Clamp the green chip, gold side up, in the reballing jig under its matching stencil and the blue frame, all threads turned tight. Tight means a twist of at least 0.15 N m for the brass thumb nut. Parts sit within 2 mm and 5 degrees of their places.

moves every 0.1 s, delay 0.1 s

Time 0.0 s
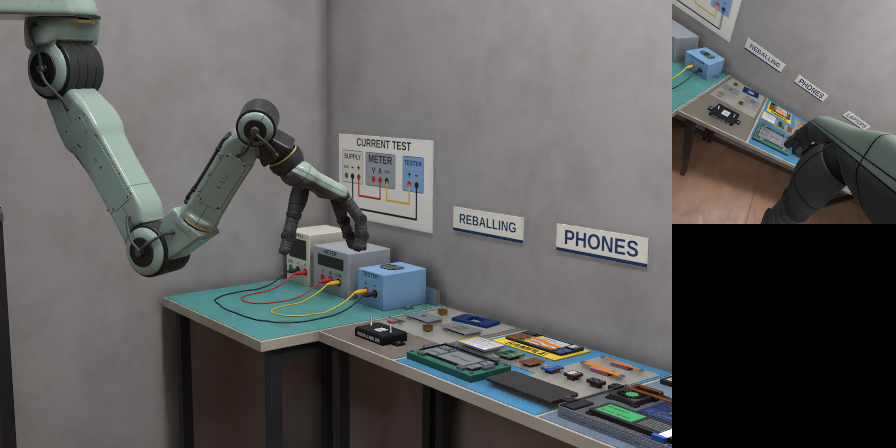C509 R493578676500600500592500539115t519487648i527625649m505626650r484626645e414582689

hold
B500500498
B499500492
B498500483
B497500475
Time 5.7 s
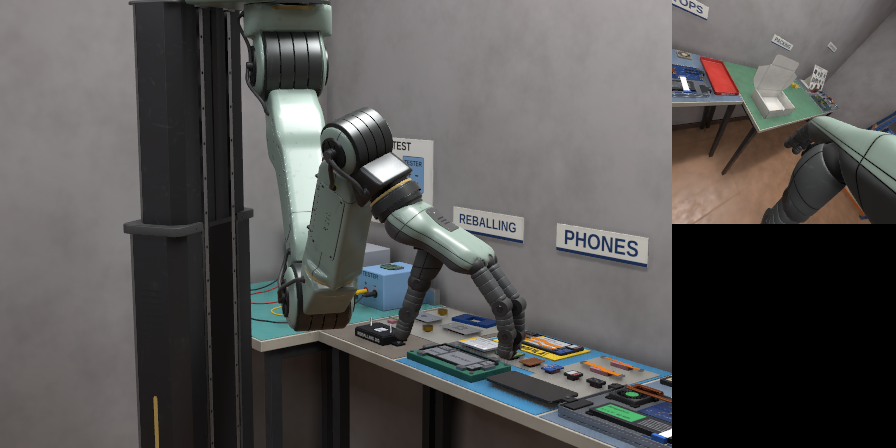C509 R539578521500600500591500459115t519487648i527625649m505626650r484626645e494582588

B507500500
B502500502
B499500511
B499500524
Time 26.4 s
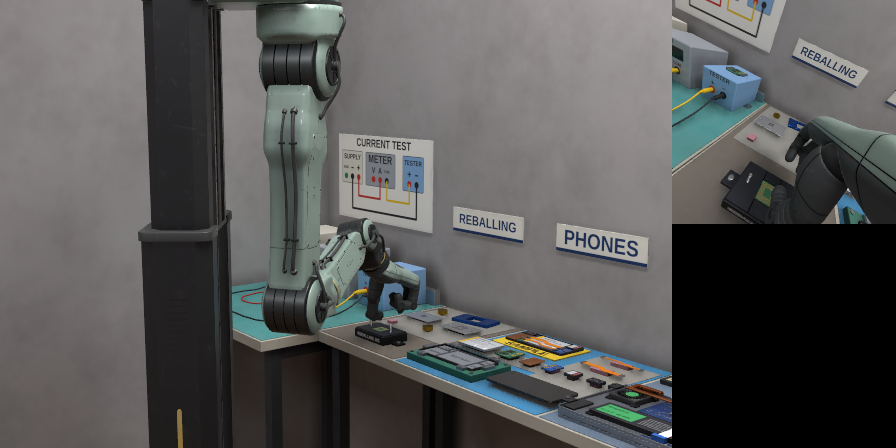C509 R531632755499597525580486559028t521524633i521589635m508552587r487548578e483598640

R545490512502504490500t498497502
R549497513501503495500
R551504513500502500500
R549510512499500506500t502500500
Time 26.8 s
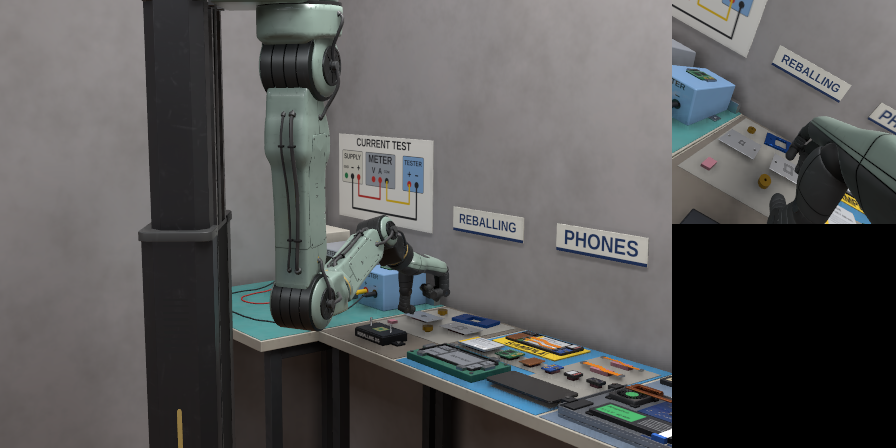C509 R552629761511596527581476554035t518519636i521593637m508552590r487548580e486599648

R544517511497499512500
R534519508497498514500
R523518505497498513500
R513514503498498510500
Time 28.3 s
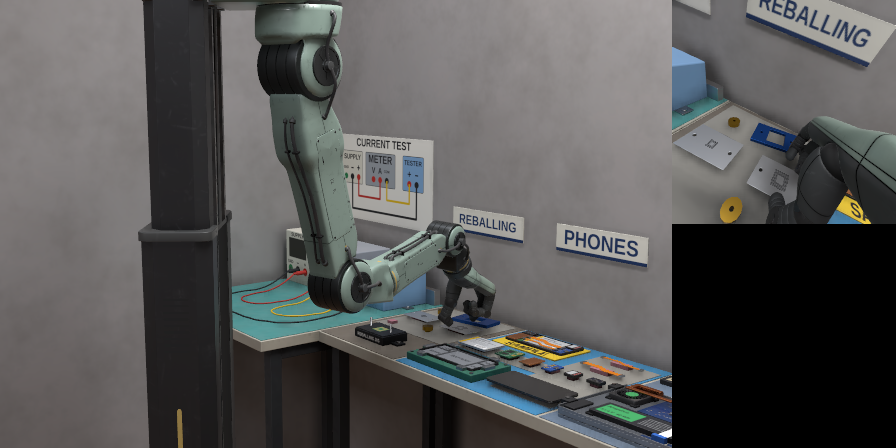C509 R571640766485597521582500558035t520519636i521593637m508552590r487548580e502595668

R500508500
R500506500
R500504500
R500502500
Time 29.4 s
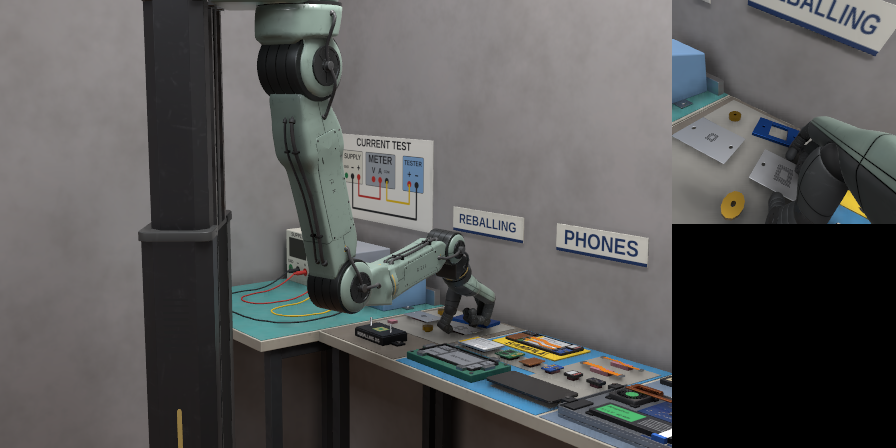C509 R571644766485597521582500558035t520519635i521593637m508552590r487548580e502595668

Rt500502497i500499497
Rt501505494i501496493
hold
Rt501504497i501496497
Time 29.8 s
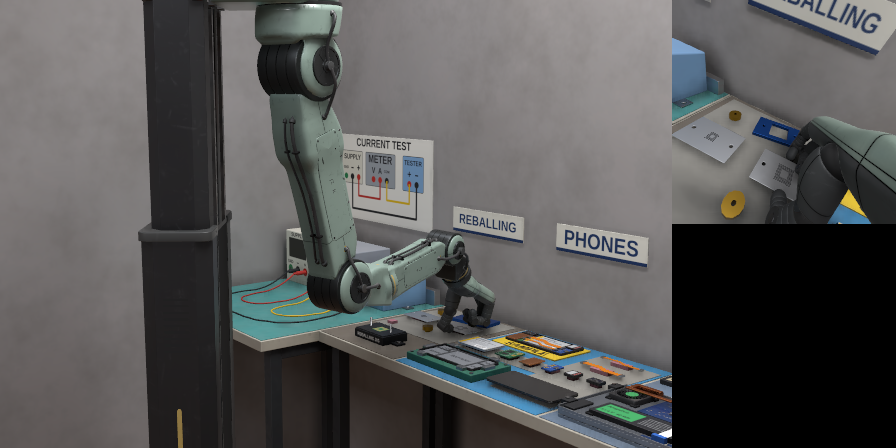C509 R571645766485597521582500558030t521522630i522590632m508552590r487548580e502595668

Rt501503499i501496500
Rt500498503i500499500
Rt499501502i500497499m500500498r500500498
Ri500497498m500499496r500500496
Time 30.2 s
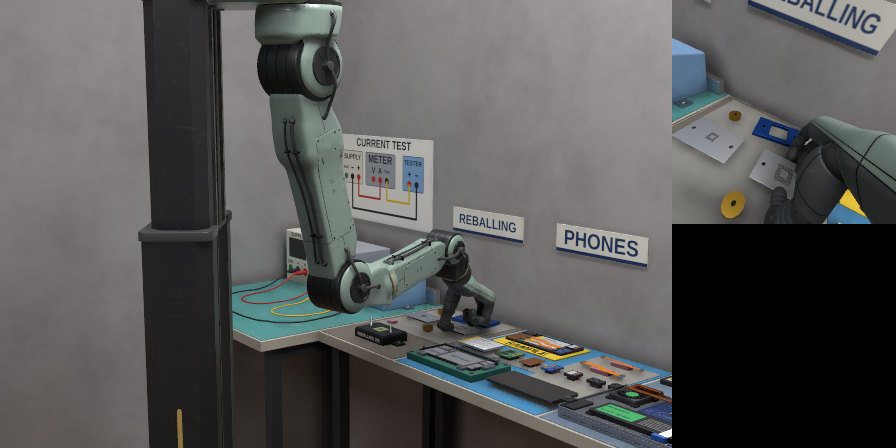C509 R571645766485597521582500558029t522523631i522588631m508553590r487548580e502595668

Rt500504498i500496499
Rm500500496r500500496
Rm500500496r500500497
Rm500500496r500500497
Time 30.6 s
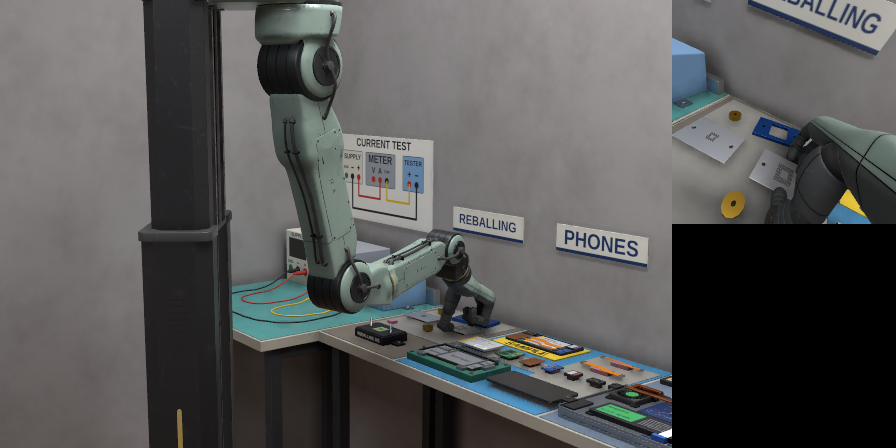C509 R571645766485597521582500558028t521523630i522588630m508552585r487549574e502595668

Rm500500496r500501497
R500499500
R500495500m500501497r500501498
R499491500
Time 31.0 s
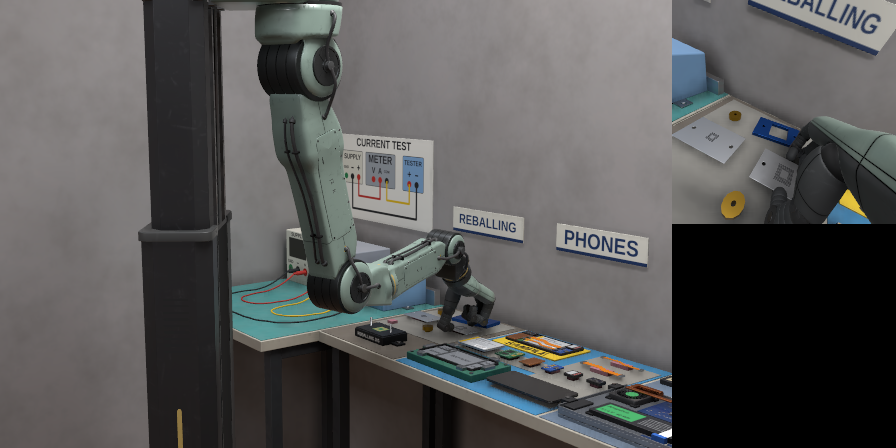C509 R571644766485597521582500558028t521523630i522588630m508552580r487550571e502595668

R493488498t501505498i501495499m500501498r500501498
R484486496499500499500
R473486494498500499500
R464486492498500499500
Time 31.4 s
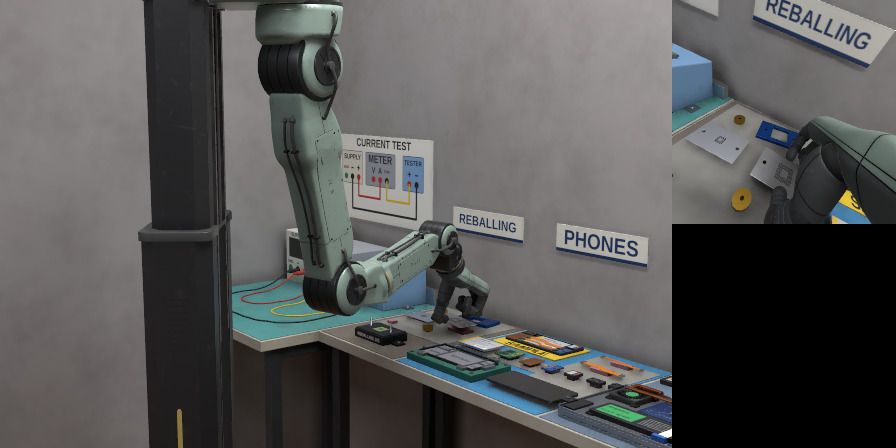C509 R566639765486597520582500558028t522524630i522588631m508553578r487551569e500596666

R456489489498500499500
R450491487497500499500
R449494487497500499500
R451496489498500499500
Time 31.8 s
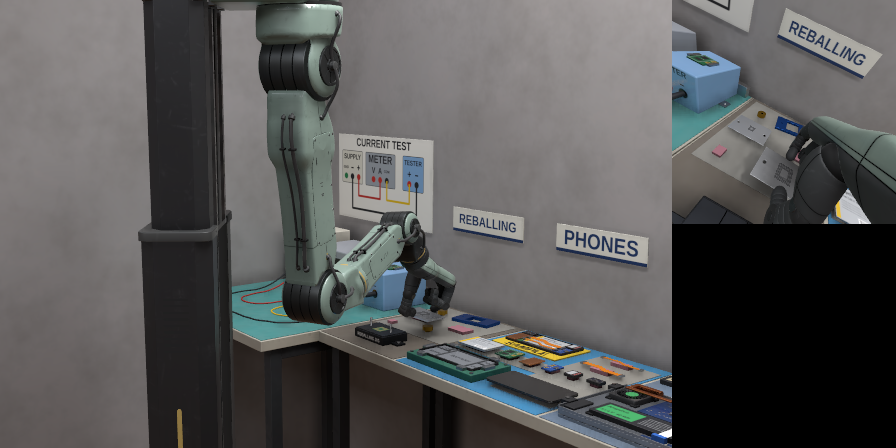C509 R546634760489598517582500557028t522524629i522588631m508553578r487551569e491598657

R457499490498500499500
R464501491498500500500
R474503494498499500500
R483504497
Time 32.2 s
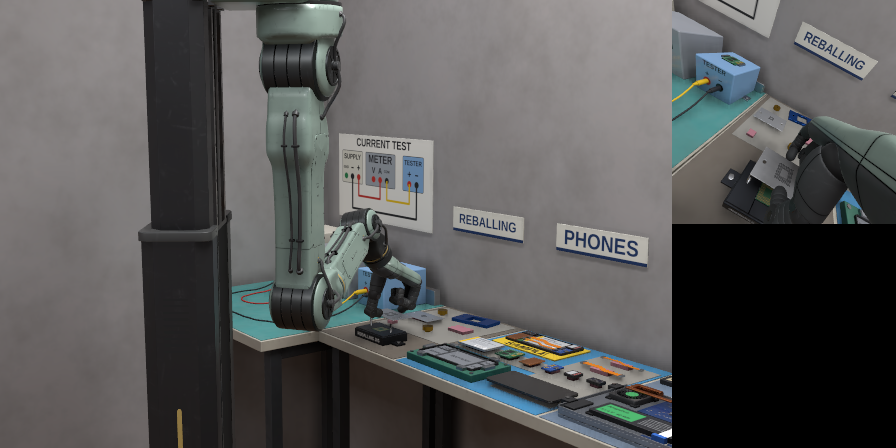C509 R528634755491599514582500557028t522524629i522588631m508553578r487551569e485599647

R490503498499500500500
R495501499
R498500500
hold
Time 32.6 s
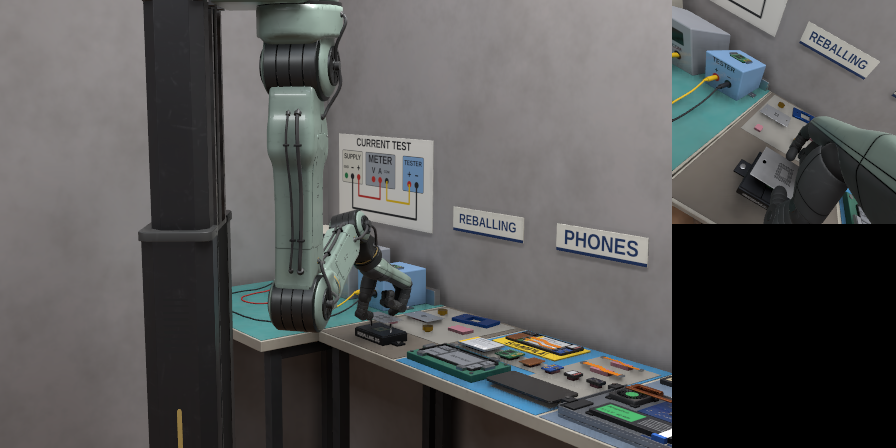C509 R524635754491599513582500557028t522524629i522588631m508553578r487551569e485599645

hold
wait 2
R500501499500499499500
R500501498501498498500
R499503499
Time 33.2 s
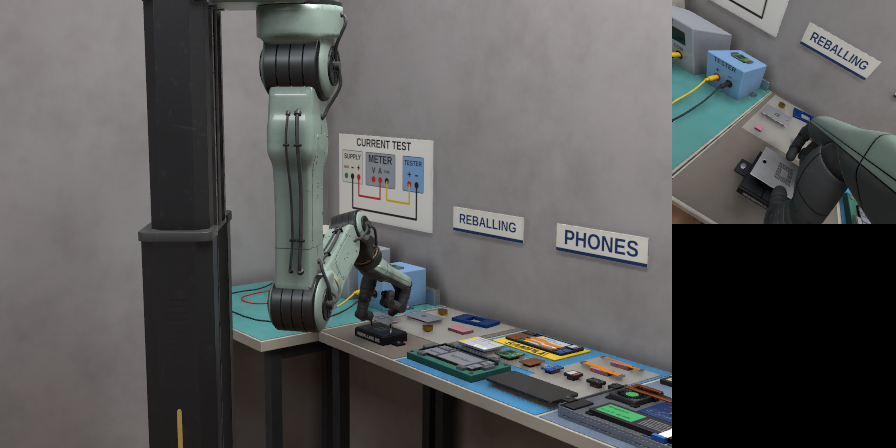C509 R524635754492599513582499558027t522524629i522588631m508553578r487551569e484599645

R499504500
R500505500500499500500
R500506500
R500507500
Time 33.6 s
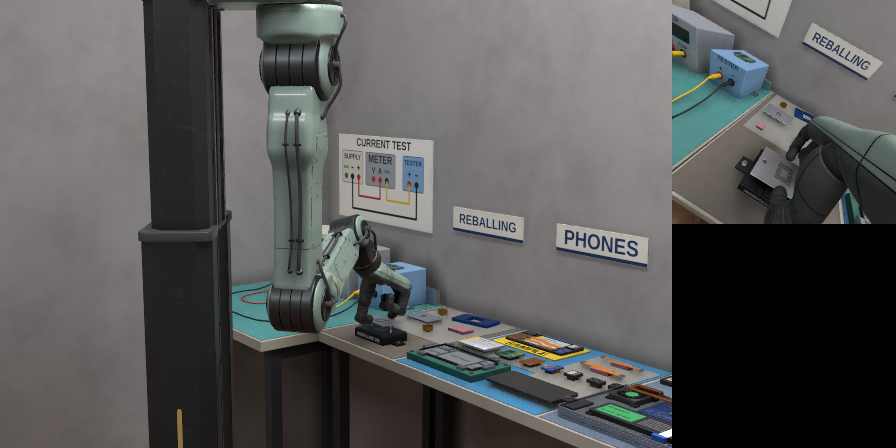C509 R524637754492599513581498559027t522524629i522588631m508553578r487551569e484598643

R500508499
R500508499
R500506500
R500504500
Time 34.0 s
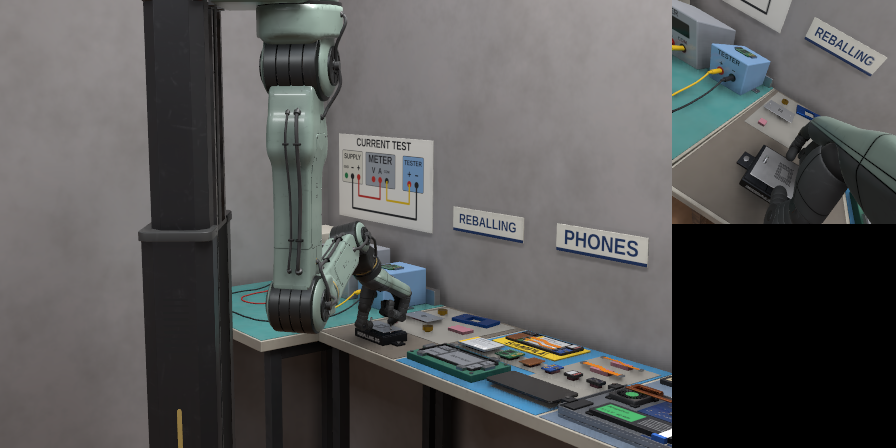C509 R524641753492599513581498559027t522524629i522588631m508553578r487551569e484598643

hold
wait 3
Rt500503499m500500501r500500501
Rt499500501i500499501m500499505r500499505
R500499500t498497502i499503502m500498509r500499506
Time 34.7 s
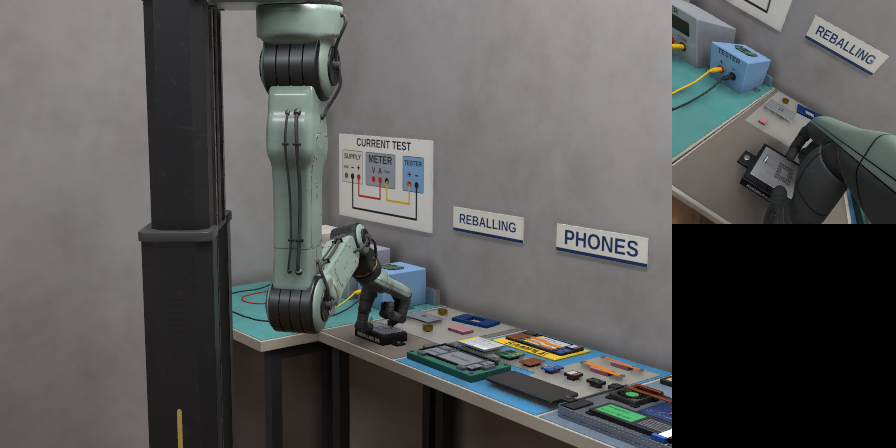C509 R524641754492599513581498559027t522524629i522588631m508553578r487550570e484598642

Rt497496503i499504503m500499509r500499507
R500499500i499505502m500501507r500499506
R500499500t498497502
R500497500t499497502
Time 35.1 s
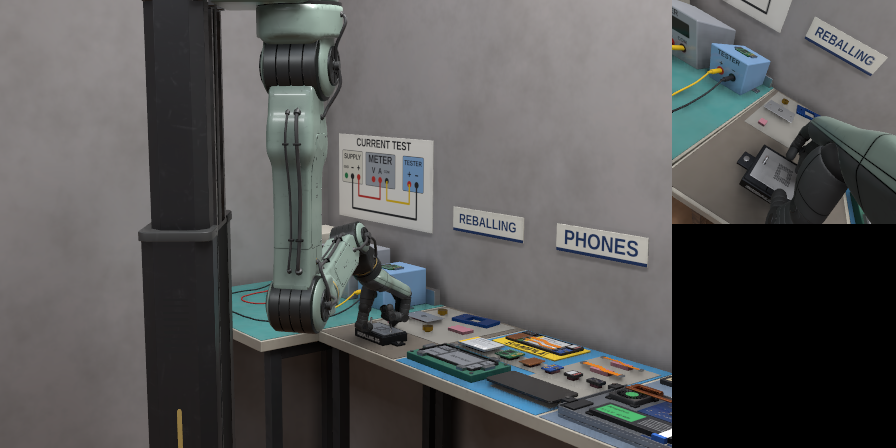C509 R524640754492599513581498559032t520522632i521592634m508552589r487549578e484598643

R500493500i500499500r500500501
R500487500t502499500
R500482500t502501499
R500481500
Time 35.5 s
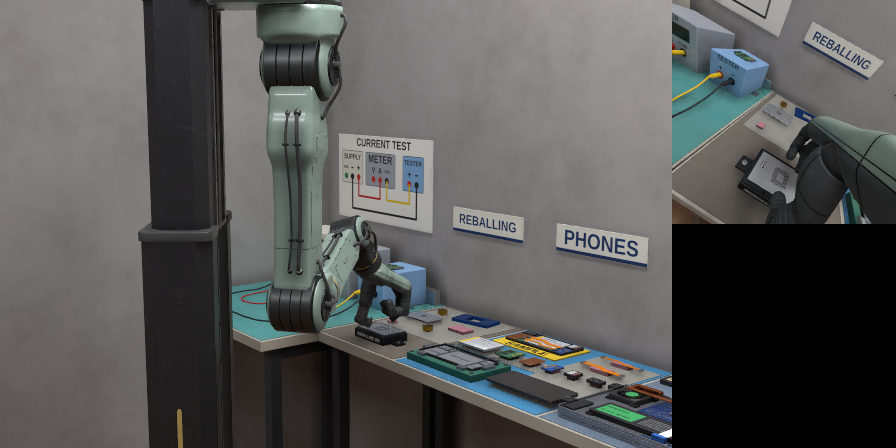C509 R524636754492599513581498559034t521519633i521592634m508553590r487549580e484598643

R500482501
R500488501
R500494500
R500498500
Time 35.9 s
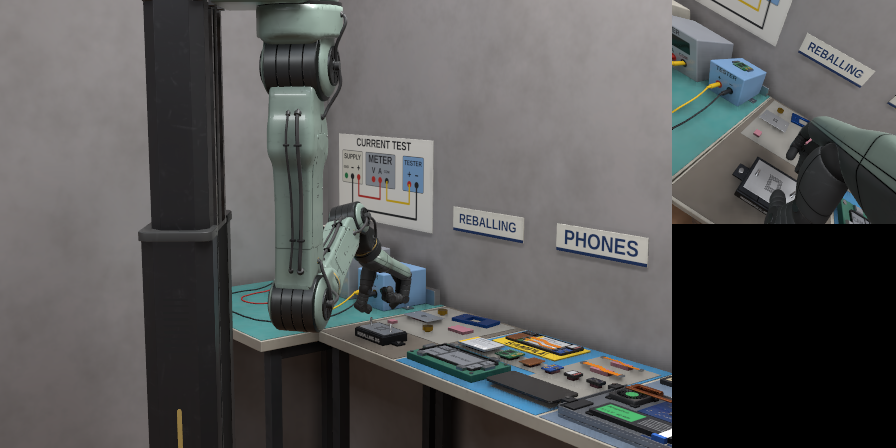C509 R524630754492599513581498559033t521521632i521592634m508553590r487549580e485599645

R500499500
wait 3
Rt500499501i500502502
Rt501494508i501509509m499501513
Rt502483515i503521515m498517541
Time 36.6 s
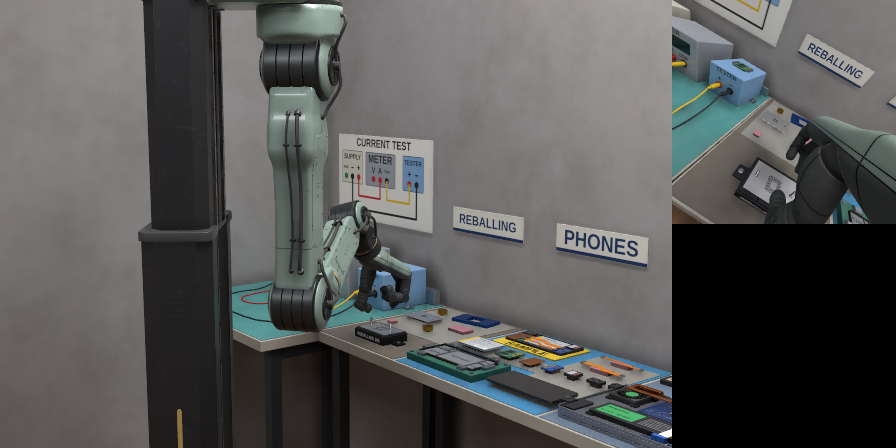C509 R524629754492599513581498559034t521520633i521593636m508553591r487549580e485599645

Rt500474514i507527512m499543554
Rt500475506i507517505m501567540
Rt498485500i506506501m502554517
Rt497493499i503504499m502530502
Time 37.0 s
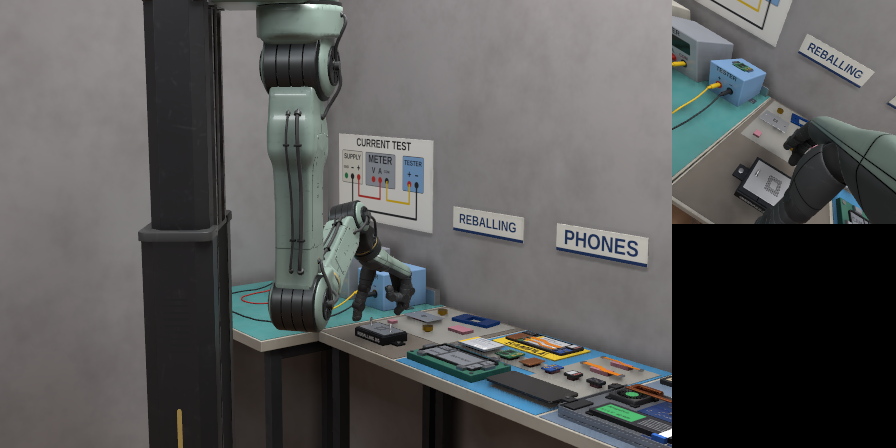C509 R524629754492599513581498559105t522491648i528621650m507608650r487549580e485599645

Ri502504499
Rm500503500
R502500501501500499500t500502500i500496500m500497500
R513501505503500495500t500505501i500492501m500493500
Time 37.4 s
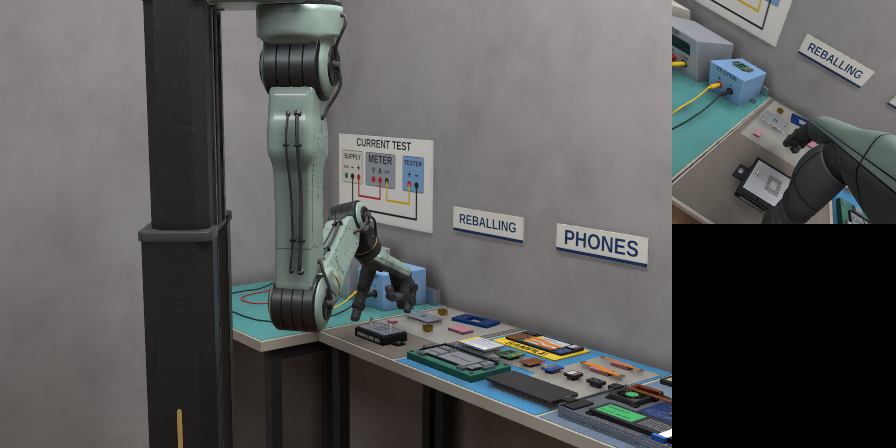C509 R524629754493599514581498559115t519487647i531625649m508625650r487549580e485599645

R525502511505500492500t500508501i500490500m500491500
R533502516507500489500t500509501i500491500m500490500
R540503518508499488500t500510500i500490500m500490500
R543503520507498488500t500510500i500490500m500489500
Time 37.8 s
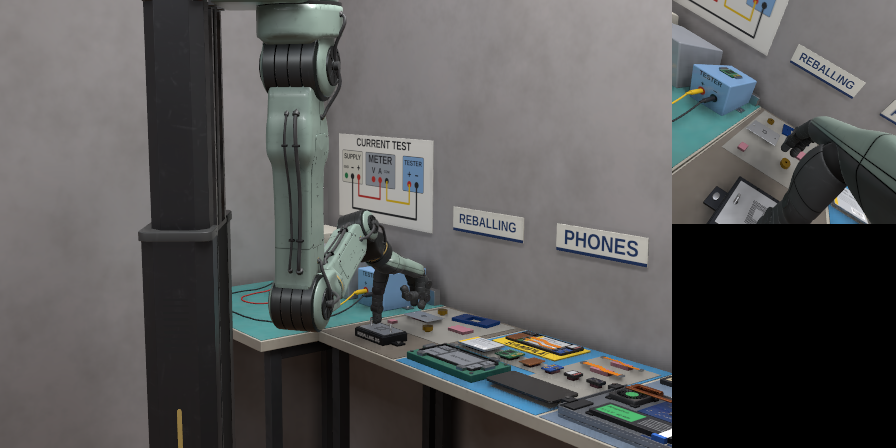C509 R536630760505597522579483559097t520497649i530612650m508614650r487549580e485599646

R544502521506498490500t500511500i500490500m500489500
R545502521502497494500t500511500i500490500m500489500
R545502521498496498500t500510500i500495500m500495500
R542502521493496502500t500503500i500496500m500496500
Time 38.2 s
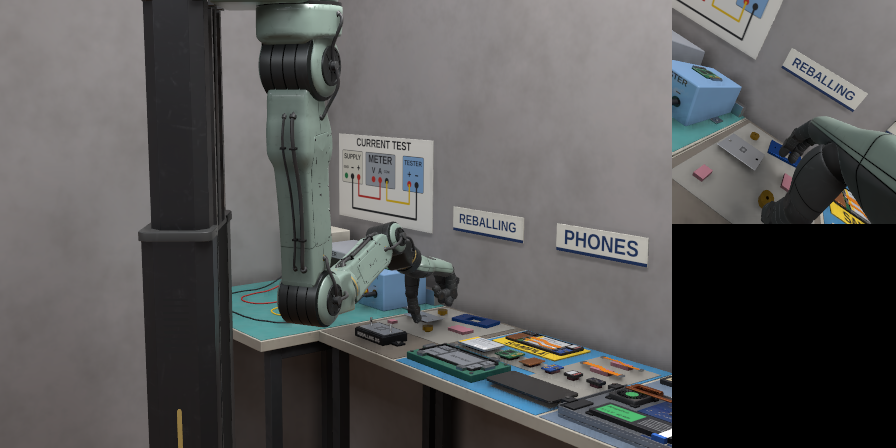C509 R556631769515595527574471561069t520511649i530599650m508600650r487549580e488598654

R537502519488497506500t500503500
R529501515486497508500i500498500r500500499
R521501512486497509500t500501500i501500500r500499500
R515501508487498508500t500501500i500499500m500499500r500499500
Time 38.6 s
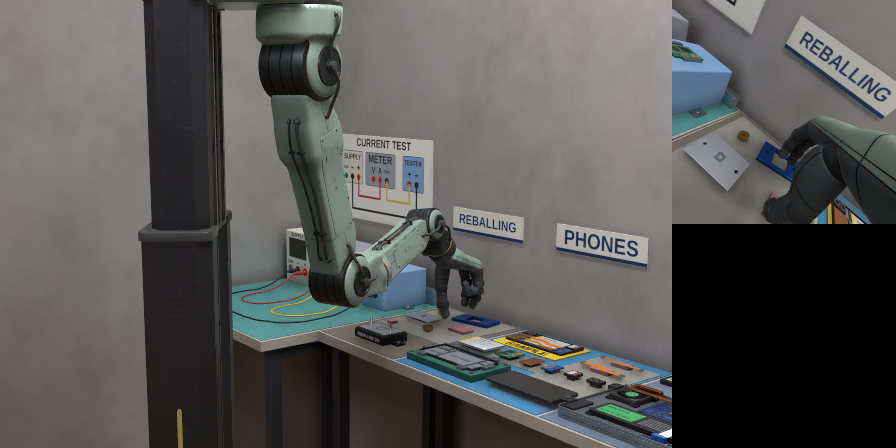C509 R571633776504599509572491569063t520515649i530596650m508597650r487549579e502594674

R510500506489499507500i500501500r500500501
R506500504493499505500
R503499502496499503500
R501499500498500501500
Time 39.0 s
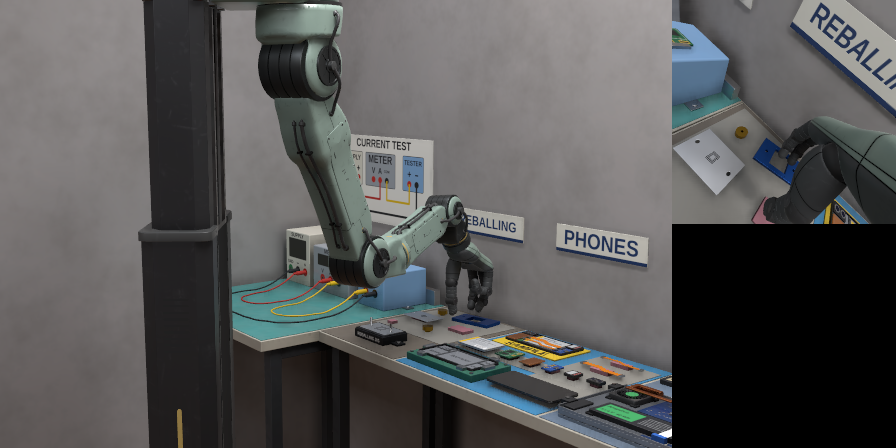C509 R574634778494600495571508570063t520515649i531597650m508597650r487548580e511588686

hold
hold
hold
hold
R500506500
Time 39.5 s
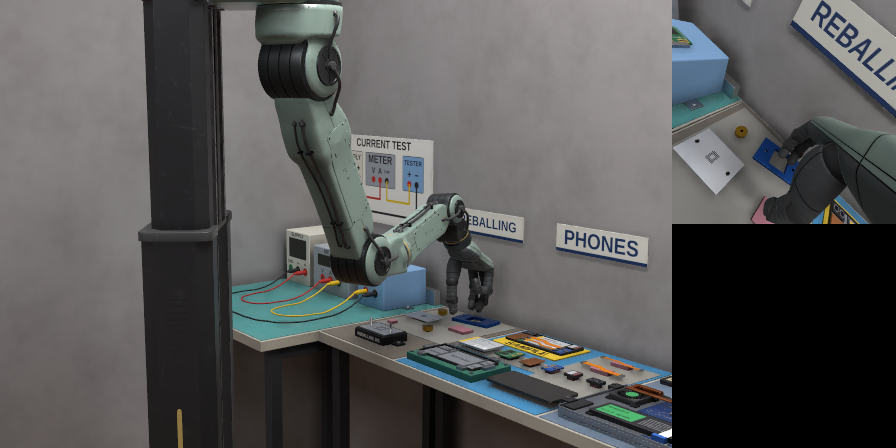C509 R574633778494600494571509570063t520515649i531597650m508597650r487548580e512587687

R500511500
R500512500
R500511500
R500510500
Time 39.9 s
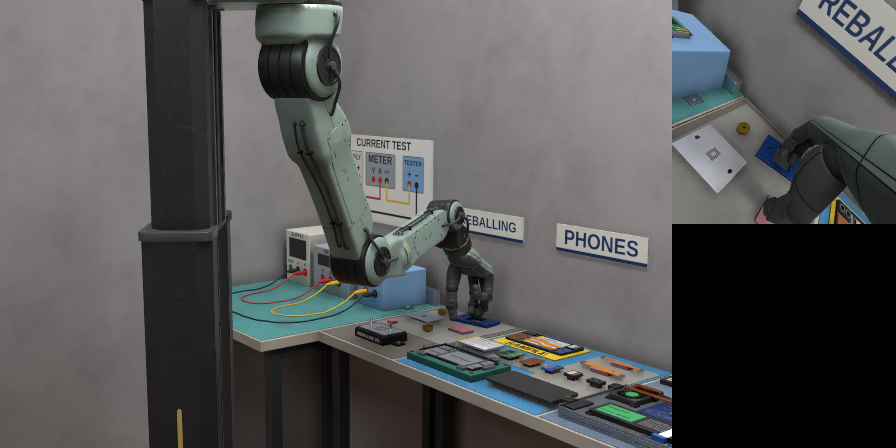C509 R574638778494600494571509570063t520515649i531597650m508597650r487548580e512587687

R500507500
hold
R499501499
R499500494
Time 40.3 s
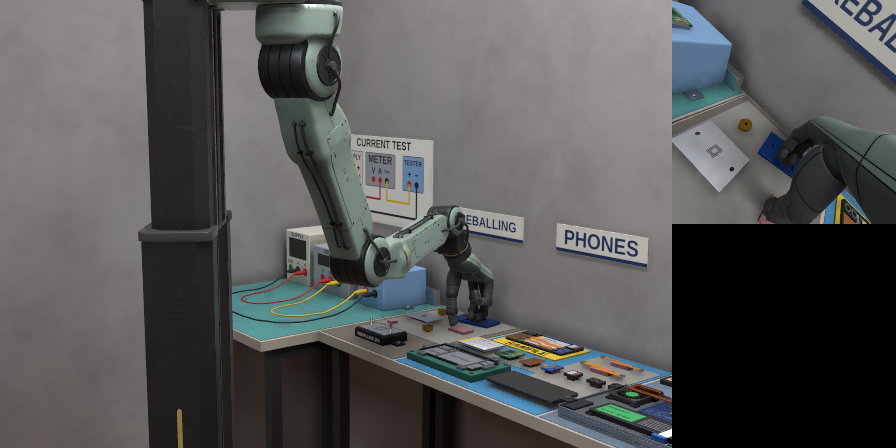C509 R574640778494600494571509570063t520515649i531597650m508597650r487548580e512588687

R498500490
R498499488
R498499488i500499500
R498500488
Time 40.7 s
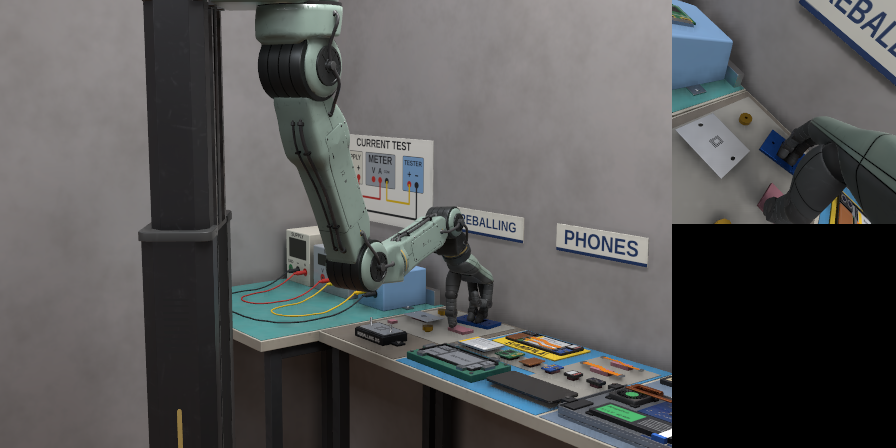C509 R574640774494600494571508570063t520515649i531597650m508597650r487548580e510589683

R498500488
R498500488
R499500489
R499500493m500501500
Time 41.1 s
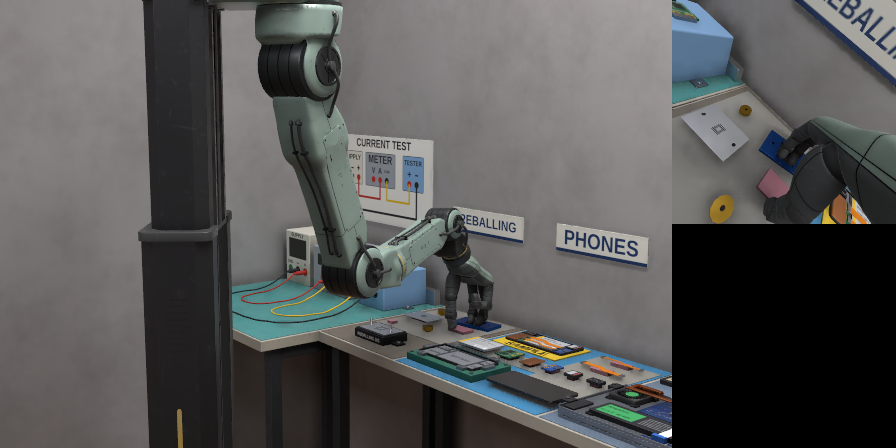C509 R573640769494600494571508570062t520515649i531597650m508597650r487548580e508591679

R500499497
R500495500
R500492500
R500493500
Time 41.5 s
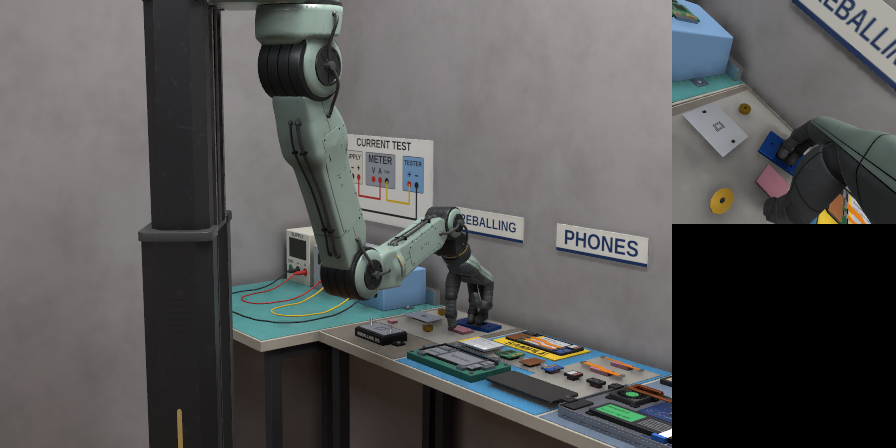C509 R573639768494600494571508570063t520515649i531596650m508597650r487548580e507592678

R500496500m500499500
hold
hold
hold
hold
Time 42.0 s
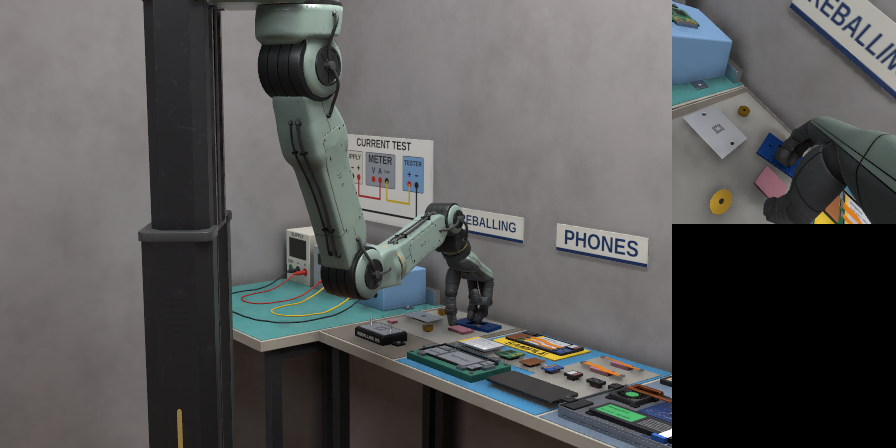C509 R573637768494600494571509570062t520515649i531596650m508597650r487548580e508592678

hold
R502500502501492500500t500497500i500504500m500504500
R504500503501484500500t500493500i500507500m500507500
R504499503502482500500t500490500i500510500m500510500
R503499503502482500500t500489500i500511500m500511500
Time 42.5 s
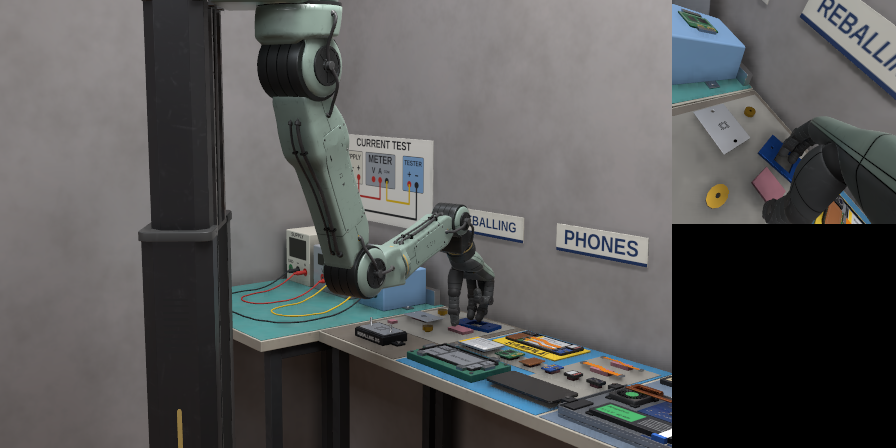C509 R574637769495600494559508581072t519511649i531602650m508602650r487548580e509591678

R503499503502482500500t500489500i500511500m500511500
R503499503502483500500t500489500i500510500m500511500
R503500503502483501500t500489500i500510500m500510500
R503500503502482501500t500491499m500509500
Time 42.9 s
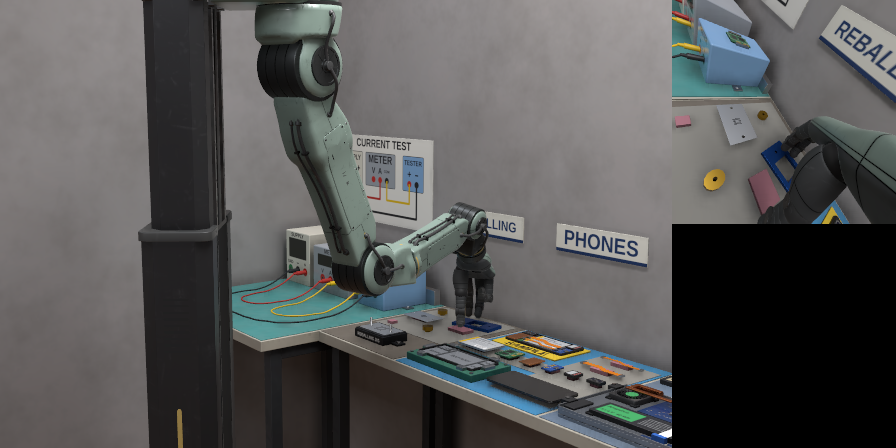C509 R575637770496600496535505594102t519496649i531616650m508616650r487548580e513590679

R503499503502482500500
R503500502502482500500i500503500
R503499503502483500500
R503500503501483500500
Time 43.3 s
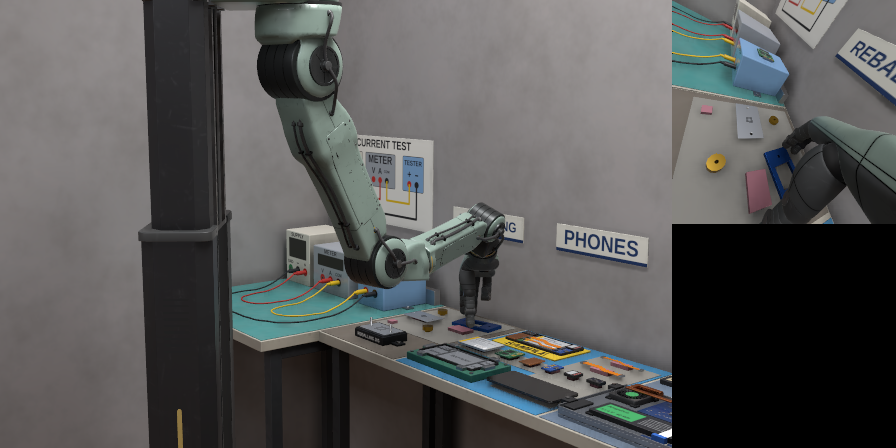C509 R576637772497600498507503600115t519489648i531623650m508623650r487548580e519587682

R503499503501482500500
R503499502502482500500
R503500502502482500500
R503500502502483501500
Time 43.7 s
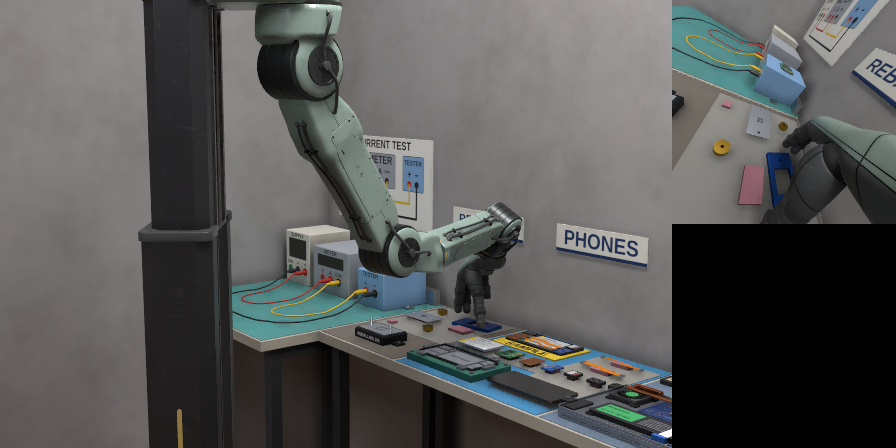C509 R578637773498600499479500598115t519489648i531624650m508623650r487548580e526583686

R502499502501483501500
R502499502501482500500
R502499502502482500500
R502500502502483500500
